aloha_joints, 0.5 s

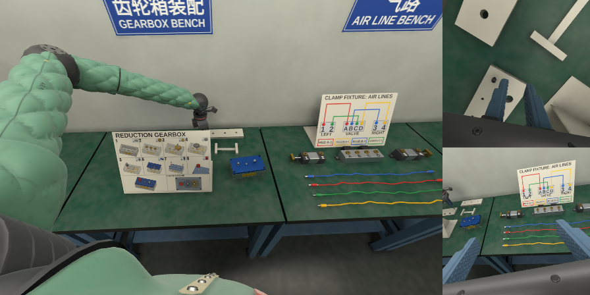R joints -14 47 68 135 -81 92 -10, 420 -583 1372, 77 40 -50, 46 -89 1, 110. L joints 93 46 -123 93 -89 59 -7, 801 320 917, 0 0 -100, -79 -61 1, 24. Torso joints 835. Base. Head 16 47. Camera 137 19 1594, 65 19 -74, 28 -96 0
[1.624, 0.794, -2.148, 1.616, -1.551, 1.024, -0.114, 0.22, -0.240, 0.814, 1.194, 2.359, -1.417, 1.604, -0.176, 1.00, 0.835, 0.000, 0.000, 0.000, 0.279, 0.820]

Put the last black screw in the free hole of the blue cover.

[1.587, 0.823, -2.138, 1.544, -1.545, 1.008, 0.024, 0.22, -0.239, 0.816, 1.194, 2.356, -1.416, 1.605, -0.175, 1.00, 0.834, 0.000, 0.000, 0.000, 0.278, 0.820]
